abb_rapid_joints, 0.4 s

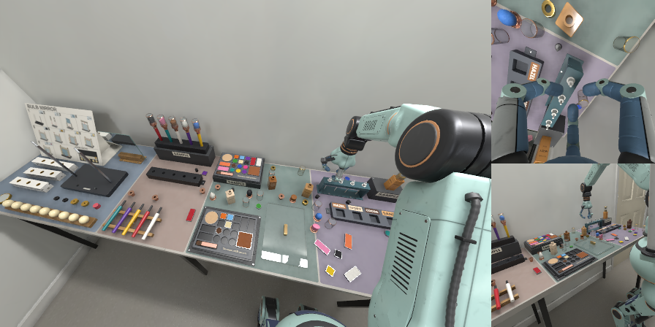R joints 7 36 83 1 53 -3, 565 -77 130, 2 -1 -100, 100 -8 2, 33, tips 0 -25 133, 21 12 133, -21 12 132. Torso joints 284. Base. Camera 49 224 713, 65 12 -75, 18 -98 0
MoveAbsJ [7.4,36.5,82.5,0.6,52.5,-2.9], vmax, fine, tool0;
g_MoveTo 32.9;
Set_thumb [0.0,-24.8,132.5];
Set_index [21.0,12.1,132.8];
Set_middle [-21.1,12.0,132.3];
Set_torso [284.5];
Set_base [0.0,0.0,0.0];

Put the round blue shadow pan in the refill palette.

MoveAbsJ [13.9,47.7,62.8,1.4,60.3,-11.8], vmax, fine, tool0;
g_MoveTo 33.0;
Set_thumb [0.0,-25.1,132.8];
Set_index [21.1,12.3,132.8];
Set_middle [-21.2,12.1,132.2];
Set_base [-0.2,-0.1,0.0];
